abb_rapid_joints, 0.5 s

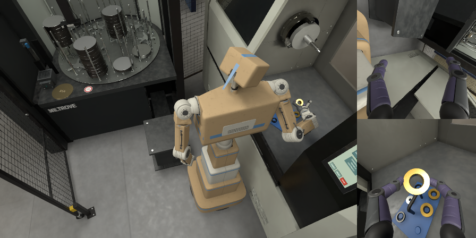R joints -52 3 67 103 -39 12 138, 110 -626 1065, 83 -38 -41, -50 -83 -24, 50, tips 0 -34 145, 0 33 146. L joints -28 14 -37 52 31 27 -123, 146 267 776, 79 -12 -60, 59 40 70, 126, tips 0 75 146, 0 -74 147. Torso joints 721. Base. Camera -732 432 2433, 57 -9 -82, -24 -97 -6
T_ROB_R: MoveAbsJ [-52.0,3.3,67.1,102.9,-39.1,12.3,138.2], vmax, fine, tool0;
T_ROB_R: g_MoveTo 50.2;
T_ROB_R: Set_thumb [0.0,-33.5,145.5];
T_ROB_R: Set_index [0.0,33.3,146.2];
T_ROB_L: MoveAbsJ [-28.2,13.5,-36.7,51.5,31.1,26.8,-122.8], vmax, fine, tool0;
T_ROB_L: g_MoveTo 126.1;
T_ROB_L: Set_thumb [0.0,74.6,146.0];
T_ROB_L: Set_index [0.0,-74.1,146.5];
Set_torso [721.1];
Set_base [0.0,0.0,0.0];

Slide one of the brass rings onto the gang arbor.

T_ROB_R: MoveAbsJ [-45.4,12.7,74.2,94.1,-38.5,29.4,145.8], vmax, fine, tool0;
T_ROB_R: g_MoveTo 35.2;
T_ROB_R: Set_thumb [0.0,1.4,132.4];
T_ROB_R: Set_index [0.0,-16.8,122.2];
T_ROB_L: MoveAbsJ [-28.2,13.5,-36.7,51.4,31.1,26.9,-122.7], vmax, fine, tool0;
